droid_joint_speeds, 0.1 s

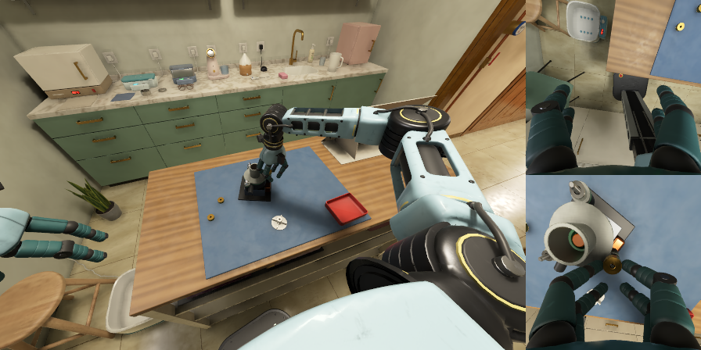R joints 96 55 -104 95 -88 81 -56, 502 -280 115, 0 -1 -100, 8 -100 1, 23, tips 18 -21 131, 19 18 131, -19 17 131, -19 -16 131. L joints 130 63 -104 126 -62 97 -27, 352 213 296, 0 0 -100, 0 -100 0, 112, tips 19 66 131, 19 -66 131, -19 -66 131, -19 66 131. Torso joints 744. Base. Head -28 47. Camera 124 -38 585, 60 -33 -73, -47 -88 0

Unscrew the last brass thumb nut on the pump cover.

[-0.03, 0.05, 0.04, -0.01, -0.02, 0.01, -1.58, 0.90, 0.000, 0.058, -0.020, 0.000, -0.066, -0.020, 0.000, -0.072, -0.030, 0.000, 0.075, -0.030, 0.00, 0.00, 0.00, 0.00, 0.00, 0.00, 0.00, 0.00, 0.000, 0.000, 0.000, 0.000, 0.000, 0.000, 0.000, 0.000, 0.000, 0.000, 0.000, 0.000, 0.000, 0.000, 0.000, 0.00, 0.00, 0.00]
